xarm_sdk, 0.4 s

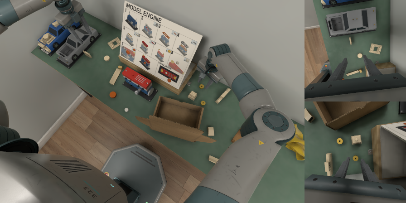R 731 -160 894, 0 0 -100, 36 93 0, 44. L 607 516 1042, 0 0 -100, 100 -8 0, 64. Base. Camera 270 -159 1698, 27 23 -94, 50 -86 -7
right.set_servo_cartesian([731.2, -160.3, 894.5, -180.0, -0.2, 158.9])
right.set_gripper_position(292)
left.set_servo_cartesian([606.8, 515.5, 1042.1, 179.9, 0.2, 85.6])
left.set_gripper_position(426)
base.move(0.0, 0.0, 0.0)

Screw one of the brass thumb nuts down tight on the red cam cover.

right.set_servo_cartesian([731.3, -158.9, 857.6, -180.0, -0.1, 159.0])
left.set_servo_cartesian([607.1, 515.5, 1042.0, 179.9, 0.1, 85.6])
base.move(0.0, -0.1, 0.0)
